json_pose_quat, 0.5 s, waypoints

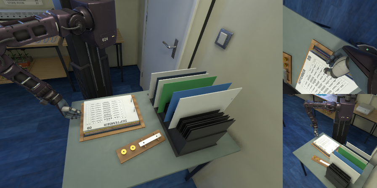R 209 -352 77, 81 53 -25, -9 -31 -95, 10, tips 13 29 104, 18 53 105, 3 51 105, -10 48 102, -23 49 91. Base. Camera 703 -518 660, -39 61 -70, 81 59 6
{"arm": {"position": [0.209, -0.352, 0.077], "rotation": [0.504, -0.731, 0.301, -0.349], "gripper": 0.010, "thumb": [0.013, 0.029, 0.104], "index": [0.018, 0.053, 0.105], "middle": [0.003, 0.051, 0.105], "ring": [-0.010, 0.048, 0.102], "little": [-0.023, 0.049, 0.091]}, "base": [0.000, 0.000, 0.000]}

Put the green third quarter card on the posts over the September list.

{"arm": {"position": [0.229, -0.360, 0.147], "rotation": [0.499, -0.730, 0.226, -0.409], "gripper": 0.012, "thumb": [0.013, 0.027, 0.104], "index": [0.018, 0.052, 0.105], "ring": [-0.010, 0.052, 0.102], "little": [-0.023, 0.054, 0.091]}, "base": [0.000, 0.000, 0.001]}
